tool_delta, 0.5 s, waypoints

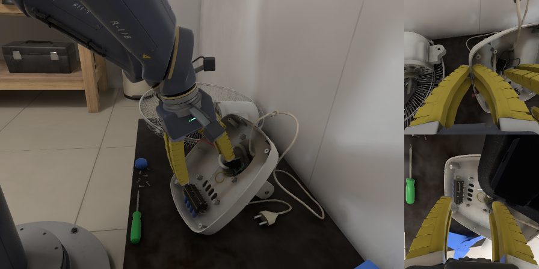R 21 311 457, 30 95 13, 86 -33 39, 81. L 51 285 571, 71 70 11, 16 0 -99, 0. Camera 432, 2 46 89, 100 -5 0

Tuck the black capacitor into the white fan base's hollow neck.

R506491505500498506499 L492504491495500505500
